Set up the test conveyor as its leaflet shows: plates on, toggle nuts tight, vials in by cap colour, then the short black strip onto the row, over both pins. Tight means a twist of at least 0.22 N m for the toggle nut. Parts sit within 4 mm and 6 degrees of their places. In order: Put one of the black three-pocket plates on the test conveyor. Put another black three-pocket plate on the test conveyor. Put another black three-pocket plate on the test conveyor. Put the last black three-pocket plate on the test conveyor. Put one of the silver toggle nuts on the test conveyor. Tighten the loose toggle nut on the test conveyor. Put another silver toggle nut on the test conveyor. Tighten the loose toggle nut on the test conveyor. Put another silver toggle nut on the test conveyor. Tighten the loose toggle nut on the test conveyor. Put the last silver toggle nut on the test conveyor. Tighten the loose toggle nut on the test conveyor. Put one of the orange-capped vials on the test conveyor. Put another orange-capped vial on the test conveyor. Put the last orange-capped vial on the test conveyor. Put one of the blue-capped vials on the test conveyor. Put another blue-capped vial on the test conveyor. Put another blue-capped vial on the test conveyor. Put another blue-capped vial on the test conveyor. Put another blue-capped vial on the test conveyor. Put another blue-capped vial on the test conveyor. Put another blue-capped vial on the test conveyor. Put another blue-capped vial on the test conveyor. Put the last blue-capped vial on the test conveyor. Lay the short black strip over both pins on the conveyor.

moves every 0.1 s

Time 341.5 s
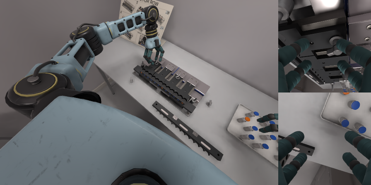C564 R621588257500600500594500467056t519464631i519536631m481536631r481464631e616544181 L524607357522590463585501553036t519524630i519471631m481472631r481528631e448561335

L515502478515500508500t500506501
L512503481523494515500t500506501
L512506497528482520500
L512505508525477518500
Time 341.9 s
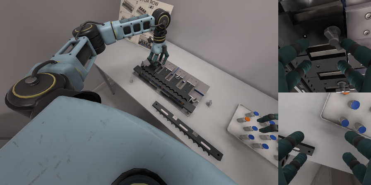C564 R621588257500600500594500467056t519464631i519536631m481536631r481464631e616544181 L529609353509599486580501559044t519531631i519471631m481472631r481528631e452559335

L508503510516483511500t500499500
Lt500498499
hold
hold
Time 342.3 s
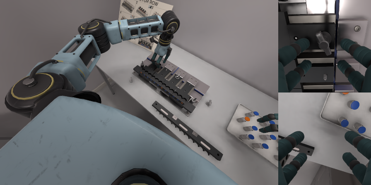C564 R621588257500600500594500467056t519464631i519536631m481536631r481464631e616544181 L531610356500600500571500571042t519529631i519471631m481472631r481528631e456557335

Lt500499500
hold
Lt500495500i500506500m500505500r500494500
Lt500489500i500512500m500511500r500488500
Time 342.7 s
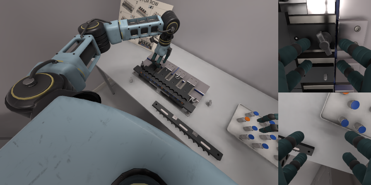C564 R621588257500600500594500467056t519464631i519536631m481536631r481464631e616544181 L531610356500600500571500571036t519526631i519474631m481474631r481526631e457557335

Lt500496500i500503500m500503500r500497500
Lt500495499i500508498m500508498r500492498
Lt500496500i500505500m500504500r500496500
Li500504500
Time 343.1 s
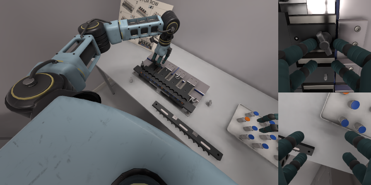C564 R621588257500600500594500467056t519464631i519536631m481536631r481464631e616544181 L531610356500600500571500571020t519518630i519482631m481482630r481518630e457557335

Li500502501m500502501
Lt500495498i500509497m500508497r500491497
L498499499500504500500t500496500i500504500m500503500r500496500
L495499497500525500500t500497501i500504501m500503501r500497501
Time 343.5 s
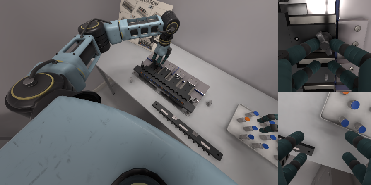C564 R621588257500600500594500467056t519464631i519536631m481536631r481464631e616544181 L531610356500600500573500568012t519514630i519486631m481486630r481513630e457557335

L492499496500548501500i500498501r500498502
L489500496500565501500t500503500m500503501r500496500
L488500497500572500500t500503500m500504500r500495500
L487500500500574500500m500505500r500495500
